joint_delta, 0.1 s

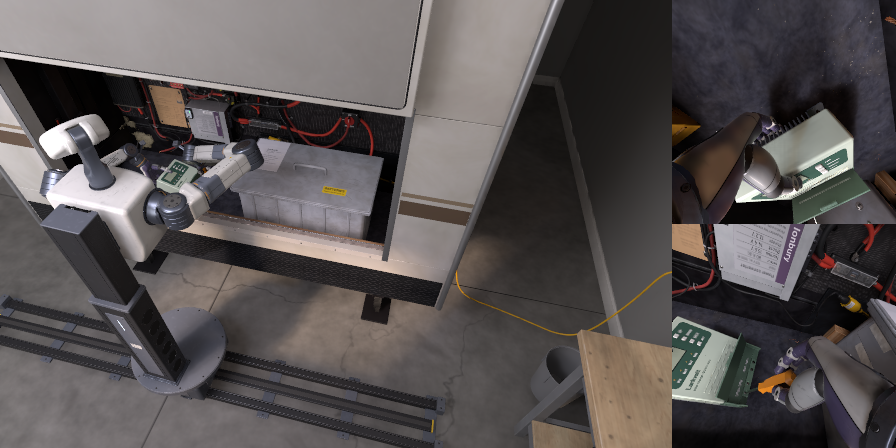R joints 94 23 -112 105 -131 65 -62, 563 -10 235, 1 28 -96, 96 -27 -7, 17, tips 15 30 124, 24 60 125, 6 64 125, -10 43 56, -22 42 51. L joints 40 38 -43 59 90 -70 95, 614 237 98, 13 -95 -28, -2 -29 96, 66, tips 15 -8 124, 21 -88 125, 4 -88 125, -12 -88 122, -27 -96 106. Torso joints 724. Base. Camera -727 -955 1536, 65 16 -74, 26 -97 2

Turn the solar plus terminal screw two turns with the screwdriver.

R494496498496493499505485t501524491i498491497m500486494r500500500l500500500 L500502500505500500504485t499460491i500524498m501514498r500505500l500502501 B500500500
